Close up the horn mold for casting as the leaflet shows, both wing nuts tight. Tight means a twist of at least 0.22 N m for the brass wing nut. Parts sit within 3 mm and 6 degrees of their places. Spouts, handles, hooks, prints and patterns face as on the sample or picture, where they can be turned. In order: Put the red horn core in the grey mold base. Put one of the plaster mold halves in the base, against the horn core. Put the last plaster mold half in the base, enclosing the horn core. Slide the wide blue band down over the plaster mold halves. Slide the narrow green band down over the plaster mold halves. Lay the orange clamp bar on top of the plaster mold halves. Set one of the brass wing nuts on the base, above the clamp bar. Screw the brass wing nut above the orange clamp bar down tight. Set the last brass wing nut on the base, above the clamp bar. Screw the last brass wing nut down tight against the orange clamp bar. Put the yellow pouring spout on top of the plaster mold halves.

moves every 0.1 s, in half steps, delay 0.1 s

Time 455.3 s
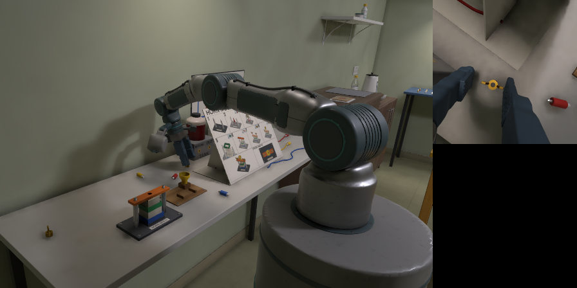C519 R479632555532595497469507405051e511541482

R505506494
R503500495
hold
R504496492500500500479
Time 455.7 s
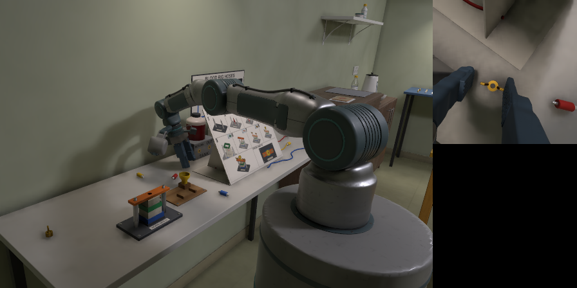C519 R479634556532595497469507405051e511545482

hold
hold
hold
hold
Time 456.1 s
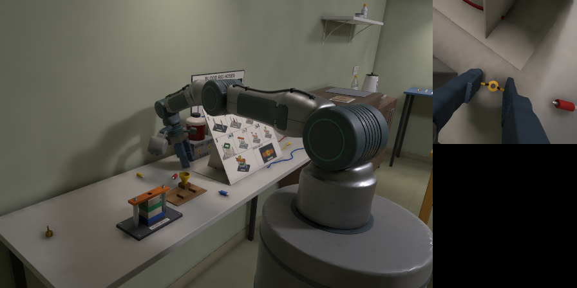C519 R479634556532595497469507405038e511545482

hold
hold
R503498491502500499490
R505496490
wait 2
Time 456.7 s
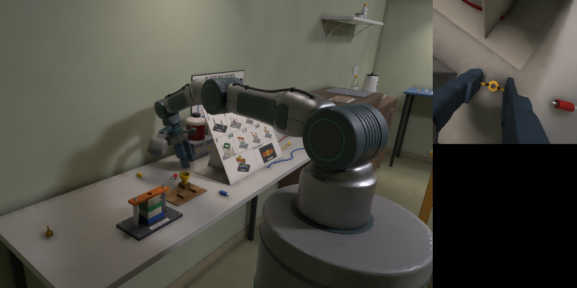C519 R479634556532595497469508405038e511544482

R504496492
hold
hold
hold
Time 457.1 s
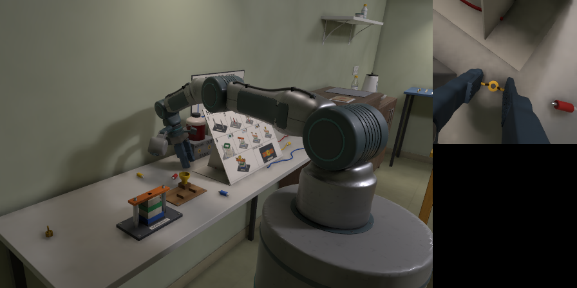C519 R479634555532595497469508405038e511543482

R500488487
R498480480
R490466463501500502500
R486456442499498503500
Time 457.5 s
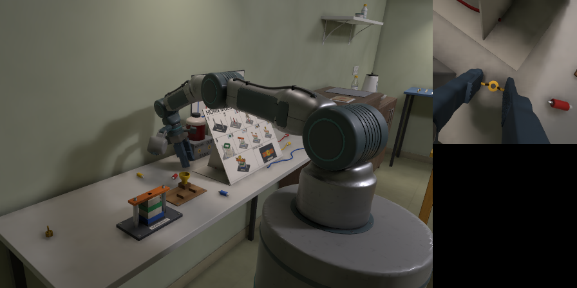C519 R479632554532595498469508405038e511539481

R478448417
R475450397497500503500
R473456385497502503500
R474460380496504501500
